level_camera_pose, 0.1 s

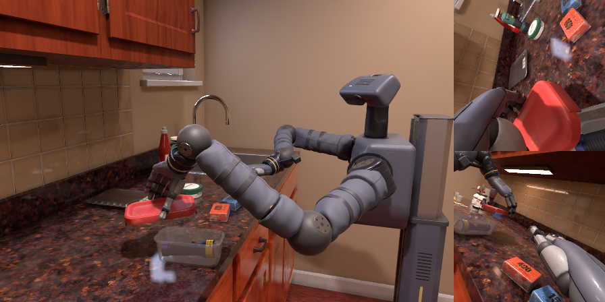R 60 355 1097, -37 79 -49, -81 -53 -25, 28, tips 55 104 74, 26 140 101, 4 153 102, -18 145 97, -40 121 88. L -161 296 818, -42 90 -5, 22 4 -97, 94, tips 16 11 123, 21 -98 125, 5 -98 125, -13 -91 122, -28 -91 109. Camera 1329, 0 19 98, 100 0 0
R515589524463579451419447475028t500500500i500500500m500500500r500500500l500500500 L460574454458590495522504403094t500500500i500500500m500500500r500500500l500500500

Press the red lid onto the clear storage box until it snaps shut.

R515592518466581452426446461028i501503496l500502497 L466575451458591504506507400079t499464503i499520501m500515500r501504500
